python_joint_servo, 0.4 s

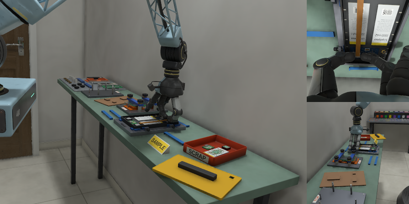R joints 3 44 34 105 -35 43 -55, 667 244 32, 0 0 -100, -26 97 0, 14, tips 0 -20 158, 30 124 157, 0 18 160, -30 124 157. Torso joints 469. Camera 334 -782 360, 25 94 -23, 97 -23 8
arm.servo_j([0.058, 0.763, 0.594, 1.830, -0.615, 0.742, -0.957])
arm.gripper.move(0.014)
arm.move_thumb(0.000, -0.020, 0.158)
arm.move_index(0.030, 0.124, 0.157)
arm.move_middle(0.000, 0.018, 0.160)
arm.move_ring(-0.030, 0.124, 0.157)
torso.move(0.469)

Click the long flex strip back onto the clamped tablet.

arm.servo_j([0.059, 0.763, 0.596, 1.832, -0.617, 0.742, -0.963])
arm.gripper.move(0.005)
arm.move_thumb(0.000, -0.015, 0.158)
arm.move_index(0.030, 0.125, 0.157)
arm.move_middle(0.000, 0.013, 0.160)
